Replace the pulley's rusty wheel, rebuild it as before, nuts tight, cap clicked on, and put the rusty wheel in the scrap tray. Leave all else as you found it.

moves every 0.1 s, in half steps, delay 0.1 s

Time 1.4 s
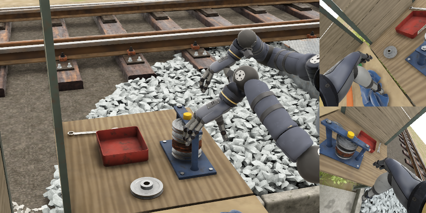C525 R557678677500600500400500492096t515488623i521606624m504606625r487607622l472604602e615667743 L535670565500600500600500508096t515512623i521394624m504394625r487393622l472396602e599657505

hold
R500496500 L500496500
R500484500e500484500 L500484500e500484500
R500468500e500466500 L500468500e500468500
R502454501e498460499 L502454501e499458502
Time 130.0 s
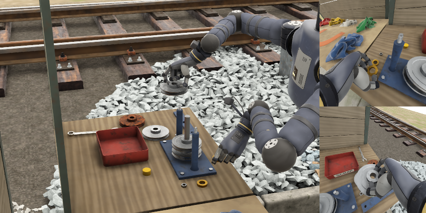C525 R514679685479590462413500550021t517523608i517573608m506545562r490543556l478542551e584633762 L549711603462590522550500587019t517477607i517431608m506455563r490457556l478458551e583668534

L486420561e406374574
Rt503532480i507466479r500501500 L481418563e429388575
L473422567e452414571
L459434565e466428562
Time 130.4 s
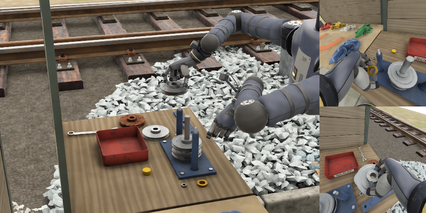C525 R514679685479590462413500550021t516523607i517574608m506545562r490543556l478542551e584633762 L544694617461590522550501587019t517477607i517431608m506455563r490457556l478458551e565646549

L440448562e477442558
L427466557e485468548
L422484549e490486541
L440494532e494494526
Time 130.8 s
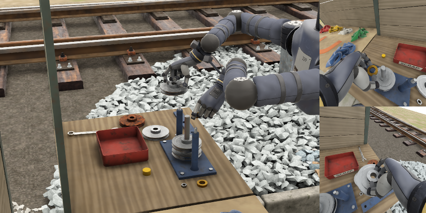C525 R514679685479590462413500550020t515524607i517574608m506545562r490543556l478542551e584633762 L530684630462590521550500587019t517477607i517431608m506455563r490457556l478458551e559634562

L469498513e497496512
L490498503e499496502
Le500500500
hold
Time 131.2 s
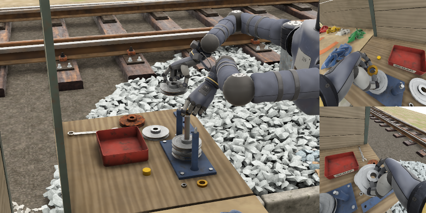C525 R514679685479590462413500550020t515524607i517575608m506545562r490543556l478542551e584633762 L524684633462590522550500587019t517477607i517431608m506455563r490457556l478458551e558632566

hold
hold
L503506499
L503512499
L503516499
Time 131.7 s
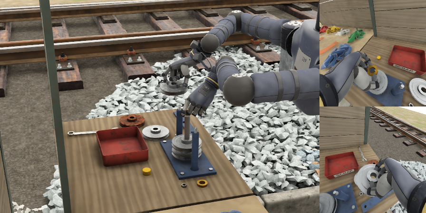C525 R514679685479590462413500550020t515524607i517575608m506545562r490543556l478542551e584633762 L524685633462590522550501587019t517477607i517431608m506455563r490457556l478458551e558633566

L503516499
L503510499
Rt506531481i508464478 L503504499
hold
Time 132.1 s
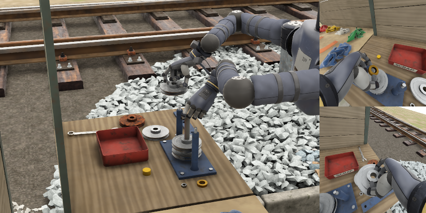C525 R514679685479590462413500550020t515524607i517575608m506545562r490543556l478542551e584633762 L524687633462590522550501587018t516476606i517432608m506455563r490457556l478458551e558634567

hold
L498504499
hold
L498502499
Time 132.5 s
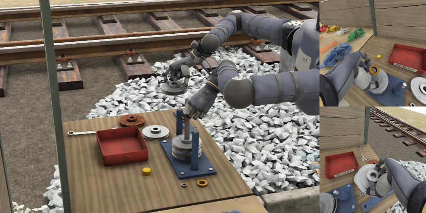C525 R514679685479590462413500550020t517524607i516574608m506545562r490543556l478542551e584633762 L524687633462590522550501587018t516476606i517432607m506455563r490457556l478458551e558635566

L498494499
L498486499
L498478499
L502478501
